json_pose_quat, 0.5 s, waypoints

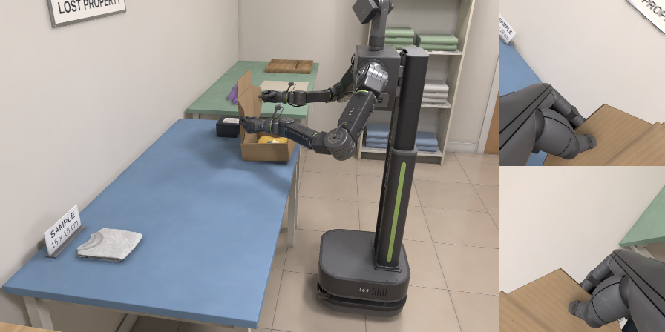R 575 -176 221, 77 64 0, 64 -77 0, 0, tips 12 31 104, 16 42 105, 4 41 105, -9 36 47, -19 36 43. L 589 182 221, 72 -69 -1, -69 -72 0, 0, tips 12 -30 105, 17 -42 105, 5 -41 104, -9 -36 47, -18 -35 42. Base. Camera 227 1909 821, 17 -89 -42, -98 -19 -1
{"right": {"position": [0.575, -0.176, 0.221], "rotation": [0.239, -0.666, -0.239, -0.665], "gripper": 0.000, "thumb": [0.012, 0.031, 0.104], "index": [0.016, 0.042, 0.105], "middle": [0.004, 0.041, 0.105], "ring": [-0.009, 0.036, 0.047], "little": [-0.019, 0.036, 0.043]}, "left": {"position": [0.589, 0.182, 0.221], "rotation": [0.262, 0.659, -0.263, 0.654], "gripper": 0.000, "thumb": [0.012, -0.030, 0.105], "index": [0.017, -0.042, 0.105], "middle": [0.005, -0.041, 0.104], "ring": [-0.009, -0.036, 0.047], "little": [-0.018, -0.035, 0.042]}, "base": [0.000, 0.000, 0.000]}

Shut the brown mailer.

{"right": {"position": [0.587, -0.165, 0.219], "rotation": [0.190, -0.683, -0.187, -0.680], "thumb": [0.012, 0.052, 0.095], "index": [0.017, 0.033, 0.102], "middle": [0.004, 0.030, 0.099], "little": [-0.018, 0.036, 0.043]}, "left": {"position": [0.590, 0.180, 0.219], "rotation": [0.193, 0.681, -0.196, 0.679], "thumb": [0.015, -0.057, 0.093], "index": [0.016, -0.029, 0.099], "middle": [0.004, -0.037, 0.102], "little": [-0.018, -0.034, 0.043]}}
